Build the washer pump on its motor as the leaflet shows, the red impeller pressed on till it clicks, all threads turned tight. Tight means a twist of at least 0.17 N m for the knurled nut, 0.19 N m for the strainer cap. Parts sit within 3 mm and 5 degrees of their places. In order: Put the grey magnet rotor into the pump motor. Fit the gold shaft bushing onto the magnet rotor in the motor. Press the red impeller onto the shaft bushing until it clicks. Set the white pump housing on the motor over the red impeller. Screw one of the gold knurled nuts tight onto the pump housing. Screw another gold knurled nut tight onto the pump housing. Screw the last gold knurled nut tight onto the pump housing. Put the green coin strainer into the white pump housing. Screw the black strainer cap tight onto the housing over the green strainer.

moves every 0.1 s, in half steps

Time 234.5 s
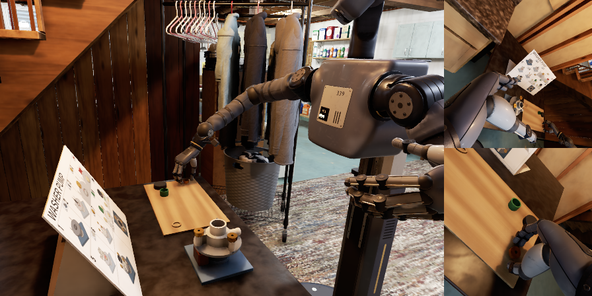C517 R466622531500600500420500440037t515521624i523573625m507573625r490540566l478539559e539537592 L559535351450511586576459550096t515512623i521394624m504394625r487393622l472396602e639578364

R500508500
hold
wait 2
Rt500506500i500495500m500496500
hold
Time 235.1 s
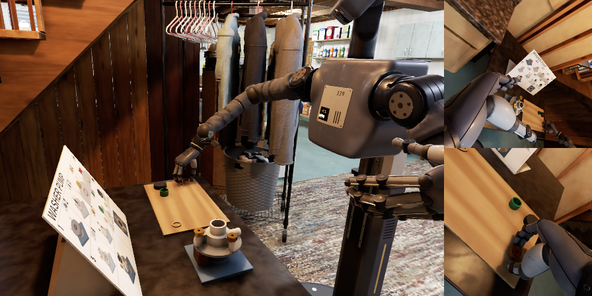C517 R465622531500600500420500440037t515521624i523573625m507573625r490540566l478539559e538537592 L559535351450511586576459550096t515512623i521394624m504394625r487393622l472396602e639578364

Ri500495500m500496500
Rt500504500i500495500m500496500
Rt500504500i500495500m500496500
Rt500504500i500494500m500496500
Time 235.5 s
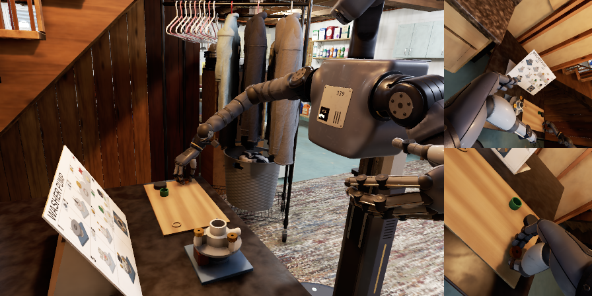C517 R465622531500600500420500440022t515528624i524565626m507567625r490540566l478539559e538537592 L559535351450511586576459550096t515512623i521394624m504394625r487393622l472396602e639578364

Rt500504500i500494500m500496500
Rt500499500i500499500m500496501
Rm500495500
Rt500505499i499496499m500499500
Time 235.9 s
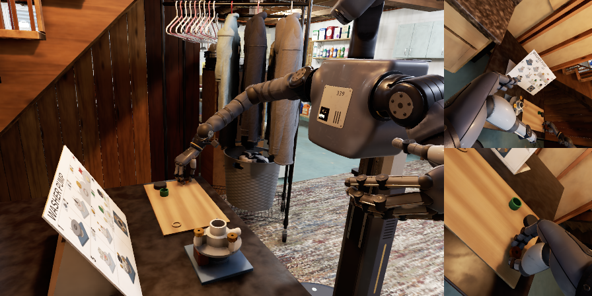C517 R465622531500600500420500440020t515528625i524563626m507563626r490540566l478539559e538537592 L559535351450511586576459550096t515512623i521394624m504394625r487393622l472396602e639578364

Rt501512497i499493498m500499498r500500498l501500498
Rr500500497
R502490497t501511497m499497498l501500497
R503474490t501511497i499493498r500500497
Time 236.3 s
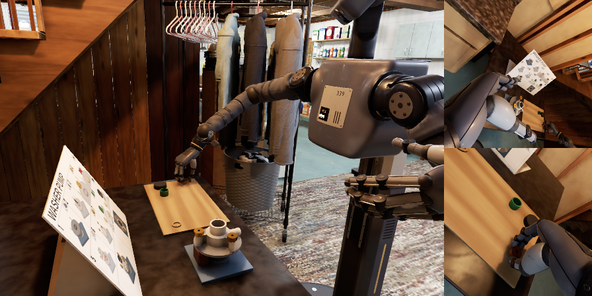C517 R466621530500600500420500440018t515530624i524562626m506564625r491540564l479539557e538537592 L559535351450511586576459550096t515512623i521394624m504394625r487393622l472396602e639578364

R507460472m500496499r499500497l500500498
R519458444i499492498l500500498
R528462421r500500497l500500498
R531470407t501511497l500501498
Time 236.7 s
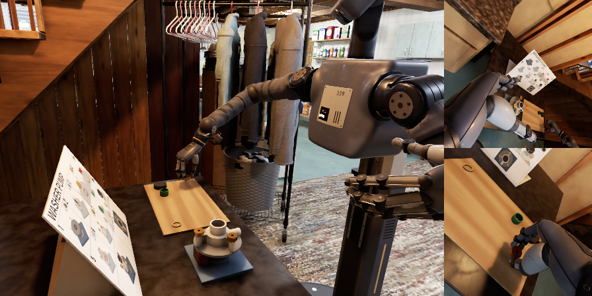C517 R468614522500600500420500440017t515530624i524561626m506563625r490540561l479539555e537537591 L559535351450511586576459550096t515512623i521394624m504394625r487393622l472396602e639578364

R533476401t502513497m500495498r500501497l500501498
R532478398t502514496i498491497m499494498l500501498
R534478399r500501498l500501498
R534478399r500501498
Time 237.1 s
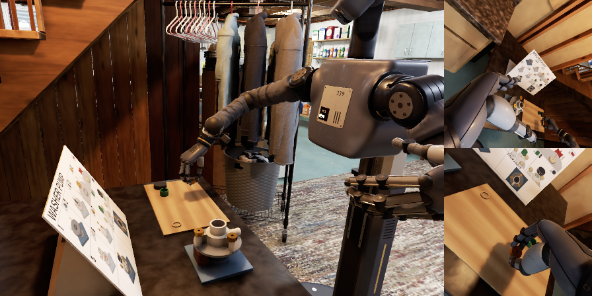C517 R476608497500600500420500440016t515531624i524561626m506563625r490541557l478541552e531545584 L559535351450511586576459550096t515512623i521394624m504394625r487393622l472396602e639578364

R535480397t502514496l500501499
R535480397e455540430
R534480399r499502499
R534480399
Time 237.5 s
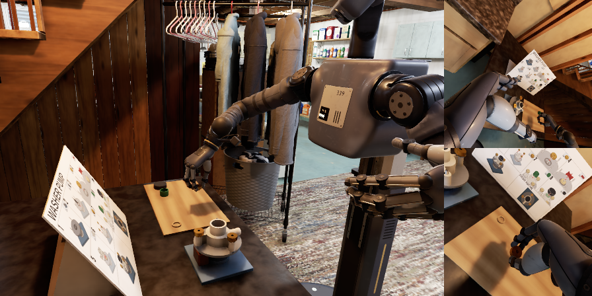C517 R484603475500600500420500440016t515531624i524561626m506563625r490542556l478542551e521555569 L559535351450511586576459550096t515512623i521394624m504394625r487393622l472396602e639578364

R535480400
R535480400
R534480399e467522397
R534480399e469514394
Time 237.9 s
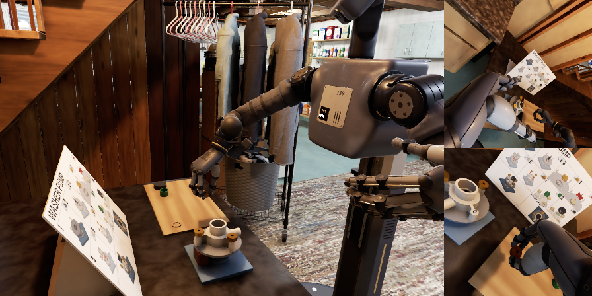C517 R491599452500600500420500440016t515531624i524561626m506563625r489543556l478542551e514562548 L559535351450511586576459550096t515512623i521394624m504394625r487393622l472396602e639578364

R533482404
R530484409
R528490421
R523498437
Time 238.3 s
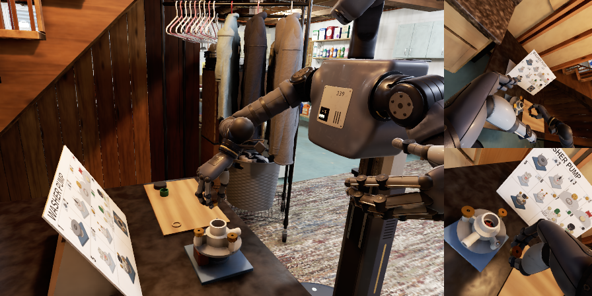C517 R498596432500600500420500440016t515531624i524561626m506563625r489543556l478542551e510564527 L559535350450511586576459550096t515512623i521394624m504394625r487393622l472396602e639578364

R516506454
R508514475
R504516489
hold
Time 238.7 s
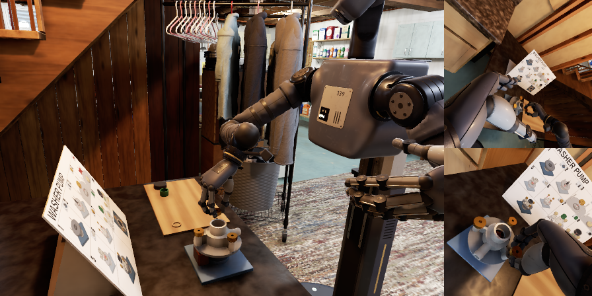C517 R500598425500600500420500440016t515531624i524561626m506563625r489543556l478542551e511566520 L559535350450511586576459550096t515512623i521394624m504394625r487393622l472396602e639578364

hold
Rt500514496m501495498
hold
hold
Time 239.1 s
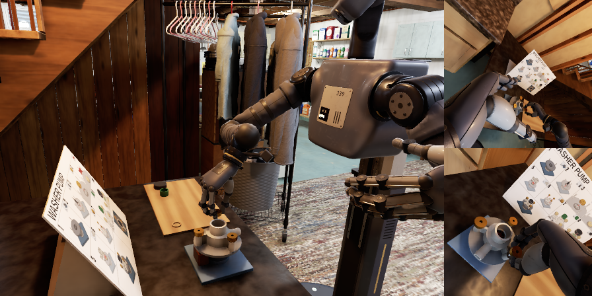C517 R500599425500600500420500440016t515531624i524561626m506563625r489543556l478542551e512566520 L559535350450511586576459550096t515512623i521394624m504394625r487393622l472396602e639578364

hold
R499502502
hold
hold
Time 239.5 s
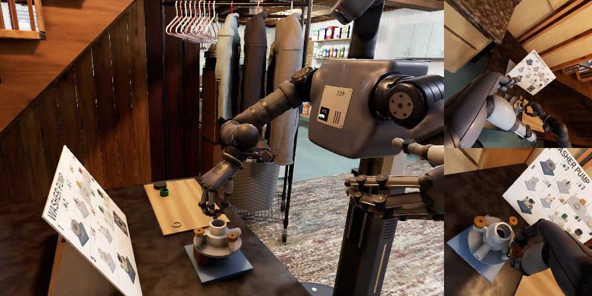C517 R500599426500600500420500440016t514531624i524561626m507563625r489543556l478542551e512566520 L559535351450511586576459550096t515512623i521394624m504394625r487393622l472396602e639578364

hold
Rt502514496i498491497
R501504498
R501508498
R500508500
R500508500
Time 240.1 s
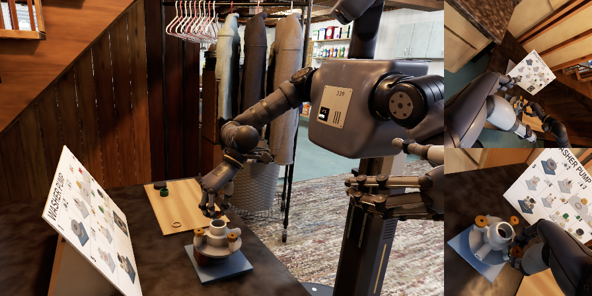C517 R500600425500600500420500440016t514531624i524561626m507563625r489543556l478542551e512567520 L559535350450511586576459550096t515512623i521394624m504394625r487393622l472396602e639578364

R500508500
R500508500
R500508500
hold
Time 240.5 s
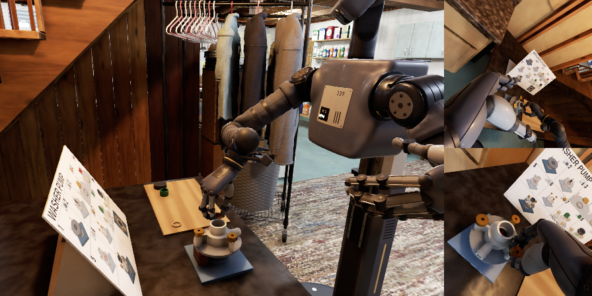C517 R500602425500600499420500440016t514530624i524560625m507563625r489543556l478542551e513567520 L560535351450511586576459550096t515512623i521394624m504394625r487393622l472396602e639578364

R499506502
R500500500t503514496
hold
hold
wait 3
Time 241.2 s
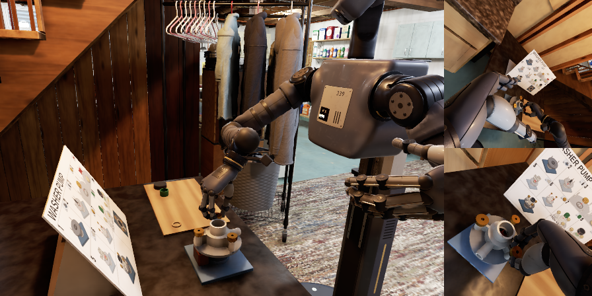C517 R500601425500600500420500440016t515530624i524560626m507563625r489543556l478542551e512567520 L559535351450511586576459550096t515512623i521394624m504394625r487393622l472396602e639578364

R500498500
R500494500
R498492499
R497492498
R497496498
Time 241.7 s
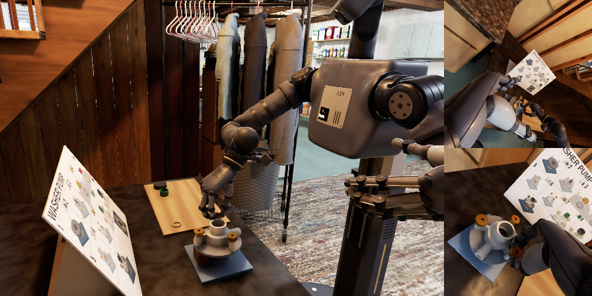C517 R500601425500600500420500440016t515530624i524560626m507563625r489543556l478542551e512567520 L559535350450511586576459550096t515512623i521394624m504394625r487393622l472396602e639578364

R500500500
R500500500
hold
hold
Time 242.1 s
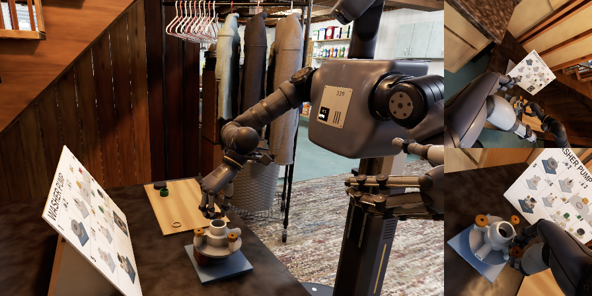C517 R500601425500600500420500440016t515530624i524560626m507562625r489543556l478542551e512567520 L559535351450511586576459550096t515512623i521394624m504394625r487393622l472396602e639578364

hold
hold
R498498499
R497494498
R496492500
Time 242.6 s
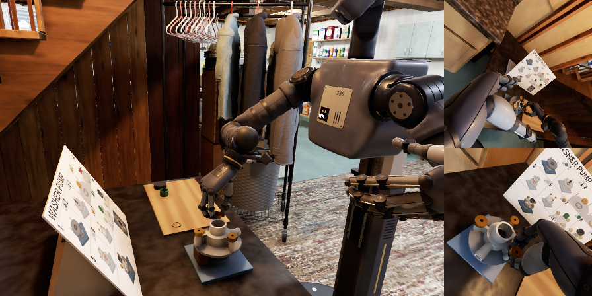C517 R500600425500600499420500440016t516530624i524560626m507562625r489543556l478542551e512567520 L560535351450511586576459550096t515512623i521394624m504394625r487393622l472396602e639578364

R494494499
R496500500
R497506501
R499508502
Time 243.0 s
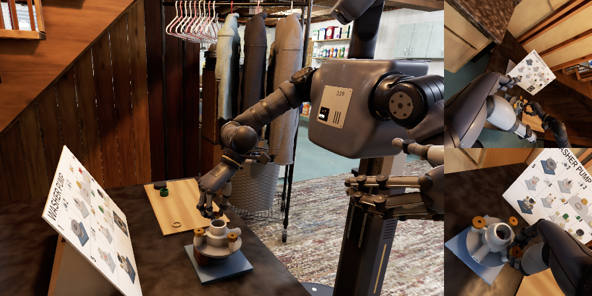C517 R499600425500600500420500440016t516530624i524560626m507562625r489543556l478542551e512567520 L559535351450511586576459550096t515512623i521394624m504394625r487393622l472396602e639578364

R502510501
R502512501
R500500500
hold
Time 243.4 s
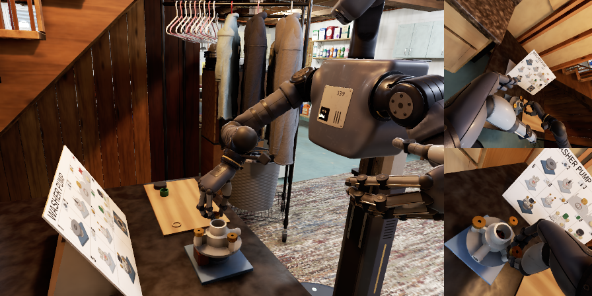C517 R499600425500600500420500440016t516530624i524561626m507563625r489543556l478542551e512567520 L560535351450511586576459550096t515512623i521394624m504394625r487393622l472396602e639578364

hold
hold
hold
hold
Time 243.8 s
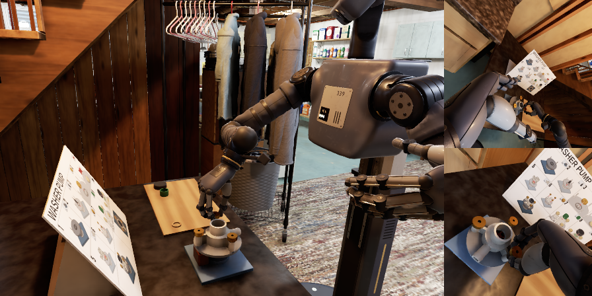C517 R499600425500600500420500440016t516530624i524561626m507563625r489543556l478542551e512567520 L560535351450511586576459550096t515512623i521394624m504394625r487393622l472396602e639578364

hold
R502496501
R502492501
R503492502
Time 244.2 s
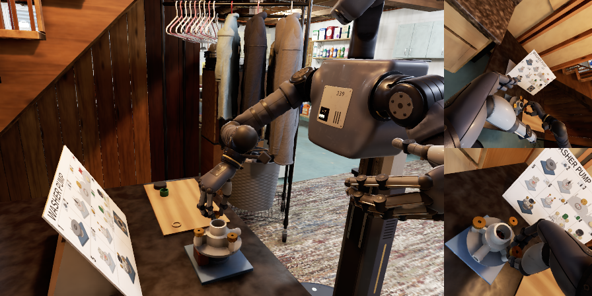C517 R499600425500600500420500440016t516530624i524561626m507563625r489543556l478542551e512567520 L559535351450511586576459550096t515512623i521394624m504394625r487393622l472396602e639578364

R508496502
R511500502
R507504500
R503506499
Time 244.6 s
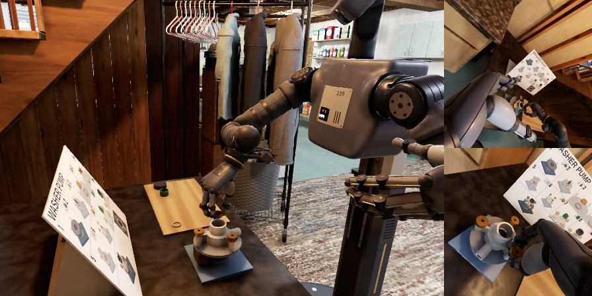C517 R501600425500600500420500440016t516530624i524561626m507563625r489543556l478542551e512567520 L559535351450511586576459550096t515512623i521394624m504394625r487393622l472396602e639578364

R500508500
R499508502
R499510502
R500500500
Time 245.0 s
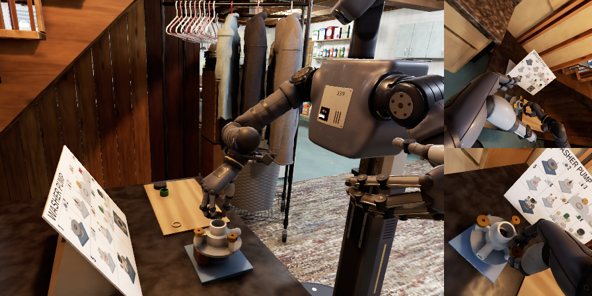C517 R501601425500600499420499440016t516530624i524561626m507562624r489543556l478542551e513568520 L560535351450511586576459550096t515512623i521394624m504394625r487393622l472396602e639578364

R499498502t500514496i498491497
hold
hold
hold
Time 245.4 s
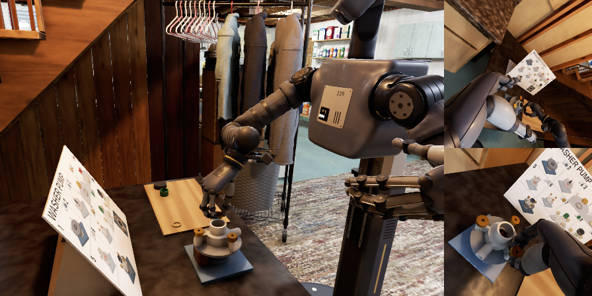C517 R501600425500600500420500440016t515530624i524561626m507563625r489543556l478542551e513568520 L559535351450511586576459550096t515512623i521394624m504394625r487393622l472396602e639578364

hold
R497500501500524500500
R497500501500546500500
R499500497500552500500
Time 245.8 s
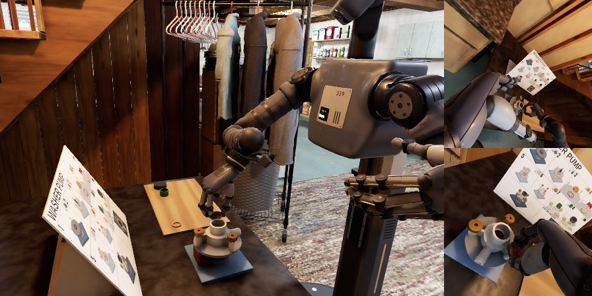C517 R500601425500600499409500459016t515530624i524561626m507563625r489543556l478542551e514569516 L559535351450511586576459550096t515512623i521394624m504394625r487393622l472396602e639578364

R498500499502554501500
R497498498502554501500e516508449
R497500498500550500500
R498500499500530500500
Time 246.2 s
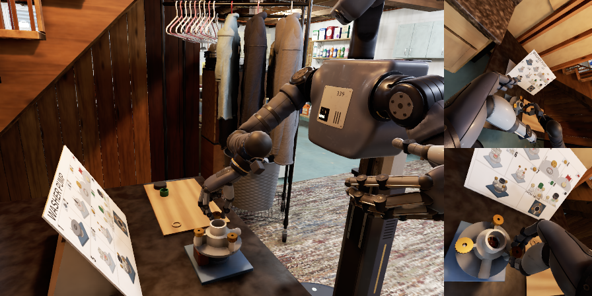C517 R500601425500600499400500495016t515530624i524560626m507563625r489543556l478542551e518572506 L560535351450511586576459550096t515512623i521394624m504394625r487393622l472396602e639578364

hold
hold
hold
hold
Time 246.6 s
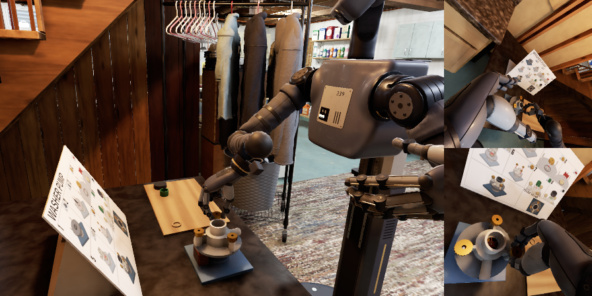C517 R500601425500600500400500497016t515530624i524560626m507563625r489543556l478542551e519572504 L560535351450511586576459550096t515512623i521394624m504394625r487393622l472396602e639578364

R499506502t501507498i499495498m500497499
R500510500t500499500i500499500m500499500
R500510488t500499500i500502500m500502500
R501504475t500498500i500504500m500504500
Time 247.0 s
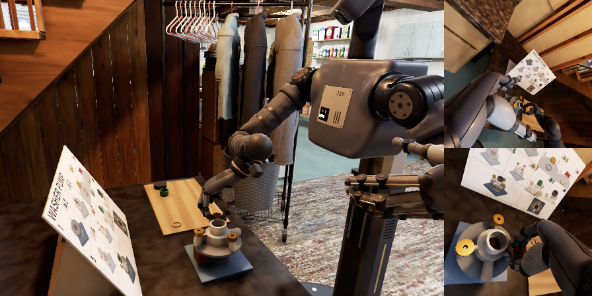C517 R500602424500600500400500497020t514527625i524561625m507564625r489543556l478542551e519573504 L560534351450511586576459550096t515512623i521394624m504394625r487393622l472396602e639578364

R513502478500500500500t501498500i500505500m500504500
R524500495t501496500i500508500m500505500r500499502l500499501
R519498516r501496504l500500503
R508500530r500499505l500499503
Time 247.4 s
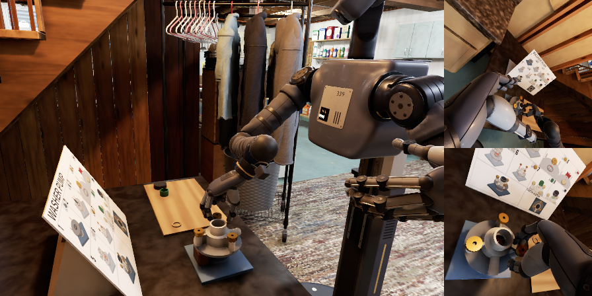C517 R503602423500600500400500497032t515524624i524569625m507574626r490541559l478541553e521573502 L559535350450511586576459550096t515512623i521394624m504394625r487393622l472396602e639578364

R504500537r500499503l501498506
R499500537m499494499r500501504e491502534
R476502525m499495499l500500503e487492527
R454500508i499494499m500499500r500501503l500500502
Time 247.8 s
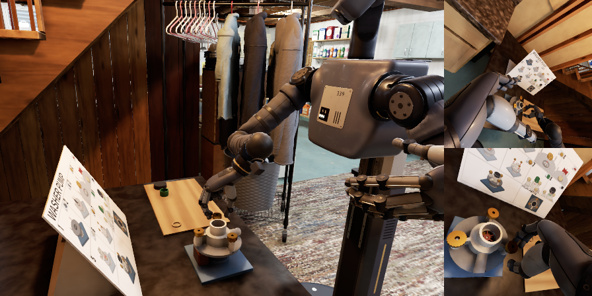C517 R499602429500600500400500497031t515524624i524571625m506569625r490541563l478540558e519573508 L560535351450511586576459550096t515512623i521394624m504394625r487393622l472396602e638578364

R464500490r500500502
R490500478i500499500
R498498471i500501500r500499501l501500501
R495500469t505504500r500499501
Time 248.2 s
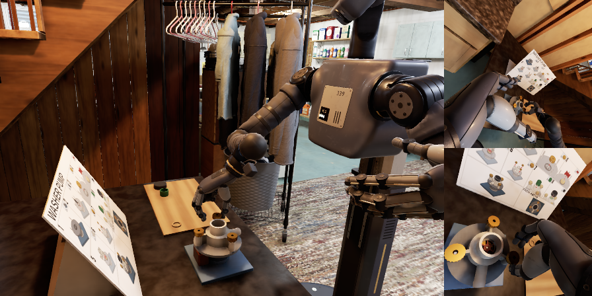C517 R496602426500600500400500497036t509518625i524569625m506569625r490541565l478539559e518572505 L560534351450511586576459550096t515512623i521394624m504394625r487393622l472396602e639578364

R488500470t508507499
R488500477t509511499
R519500491t506512498r500500501
R555500505t502508499
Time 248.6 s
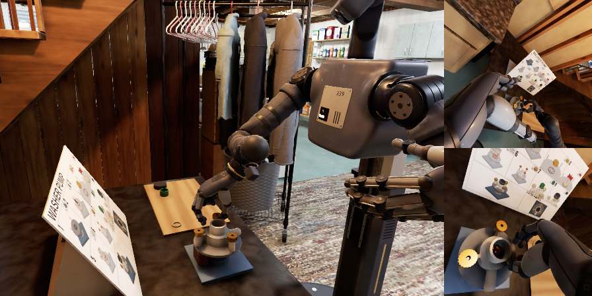C517 R497602421500600500400500497029t518525624i524570625m506569625r490540566l479539560e519571501 L559535350450511586576458550096t515512623i521394624m504394625r487393622l472396602e639578364

R547498518t498500500
R518498529t497497501e496504526
R504502537e492502533
R498502538m499494498
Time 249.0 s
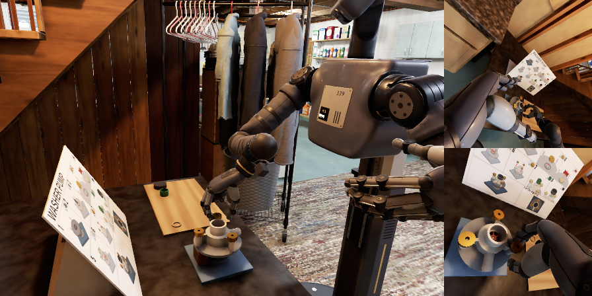C517 R503602427500600500400500497033t516525624i525574626m507572626r490540566l479539560e520573506 L559535350450511586576458550096t515512623i521394624m504394625r487393622l472396602e639578364

R476502525t499499500i499497500m499495499
R454500508i499495500m500499500
R465500489i499497500
R491500476i500499500
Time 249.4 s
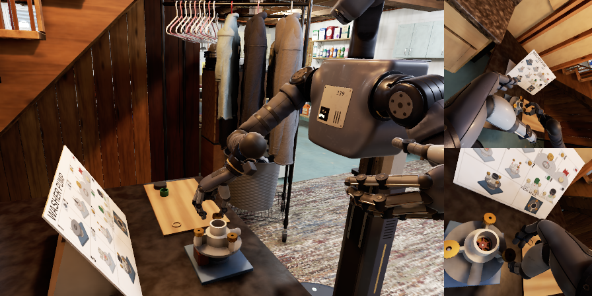C517 R496602428500600500400500497031t513523624i524569626m506569625r490540566l479539560e518572508 L559535351450511586576459550096t515512623i521394624m504394625r487393622l472396602e639578364

R498498471m500501500
R492500470t506502500i500501500
R486500469t509506500
R487500474t510510500
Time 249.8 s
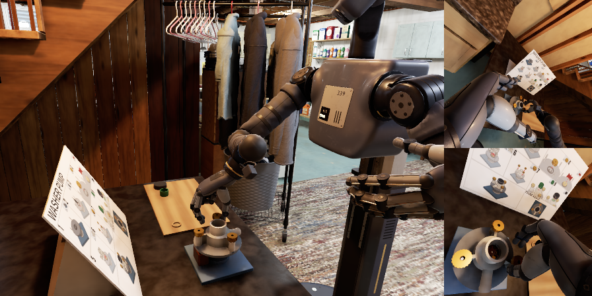C517 R496602423500600500400500496040t513515625i524570626m506570625r490540566l479539560e519571503 L560534351450511586576459550096t515512623i521394624m504394625r487393622l472396602e639578364

R520500489t506513499
R557500506e510512499
R548498521t498500500
R517498531t497497500
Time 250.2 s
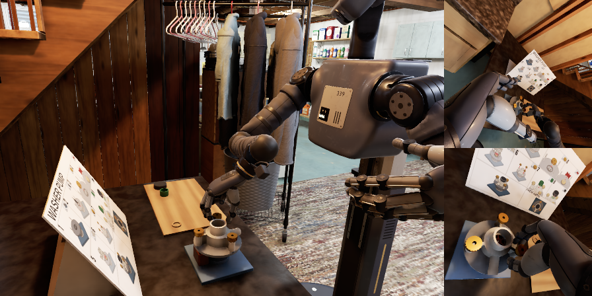C517 R503602423500600500400500497030t518527624i524570626m507574626r490540566l479539560e520573502 L560535350450511586576459550096t515512623i521394624m504394625r487393622l472396602e639578364

R502502536m499496499
R498502536m499493499
R476502525i499497499m499494499
R454500508i499495499m500499500
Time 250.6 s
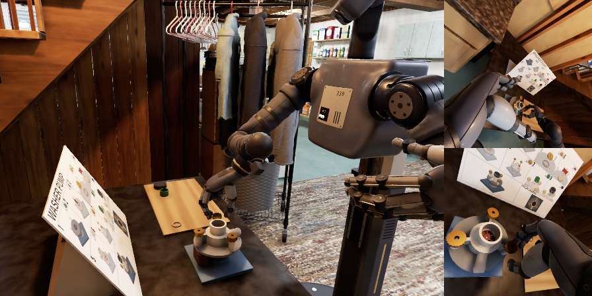C517 R499602429500600500400500497030t516524624i524571625m506568625r490540566l479539560e519574508 L560535351450511586576459550096t515512623i521394624m504394625r487393622l472396602e638578364

R464498490
R491500476
R498500471m500501500
R494498471i500501500
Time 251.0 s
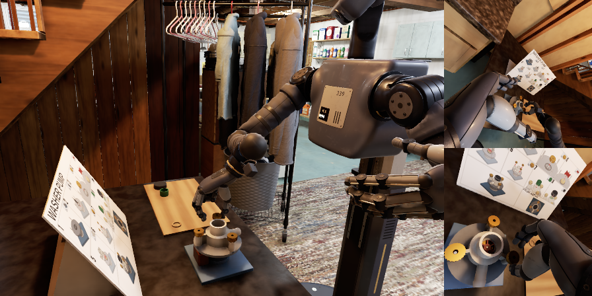C517 R497602426501600500400501497035t509519624i523569625m506569625r490540566l479539560e519572506 L560534351450511586576459550096t515512623i521394624m504394625r487393622l472396602e638578364

R492498479t508506500
Rt509510500
Rt507512499
Rt504513499
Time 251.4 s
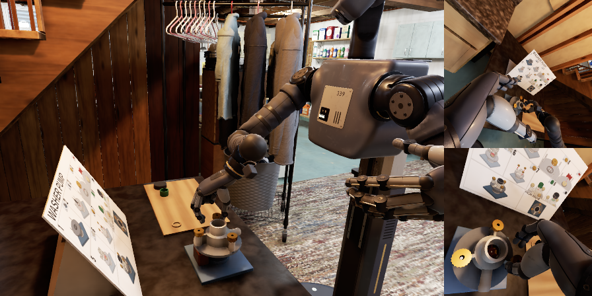C517 R496602423500600500400500496036t518518625i524570625m506570625r490540566l479539560e519572503 L560535350450511586576459550096t515512623i521394624m504394625r487393622l472396602e639578364

Rt501512498
R497500501t499511498
Rt497510498
Rt496509499
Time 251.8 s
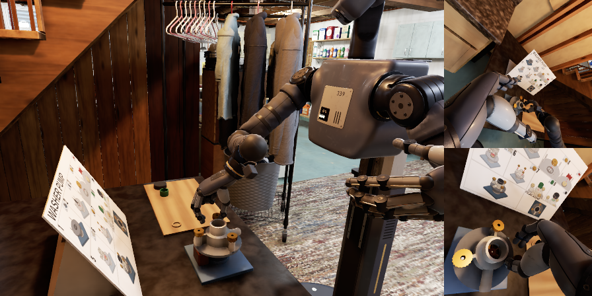C517 R496602423500600500400500497030t520525624i524570625m506570625r490540566l479539560e519572503 L560535350450511586576459550096t515512623i521394624m504394625r487393622l472396602e639578364

R490500497t495508499
R488500488t494506499
R517500494t494505499e502498492
R555500505t495502499e510510499
